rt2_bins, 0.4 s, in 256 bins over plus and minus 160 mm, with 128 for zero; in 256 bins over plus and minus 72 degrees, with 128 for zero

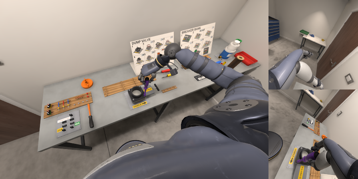R 430 -240 1118, 0 -2 -100, 27 96 -2, 20, tips 15 28 124, 24 61 125, 6 66 125, -10 43 56, -22 42 51. L 397 404 1463, 74 40 -54, 48 -88 0, 96, tips 15 12 123, 21 -106 124, 4 -106 125, -13 -107 122, -28 -104 102. Base. Head -22 57. Camera 113 -26 1614, 50 -21 -84, -38 -93 0

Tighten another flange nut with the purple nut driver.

0 129 131 128 128 128 54 241 129 129 127 127 126 127 128 128 128 128 128 128 128 128 128 128 128 128 128 128 128 0 128 128 128 128 128 128 128 128 128 128 128 128 128 128 128 128 128 128 128 128
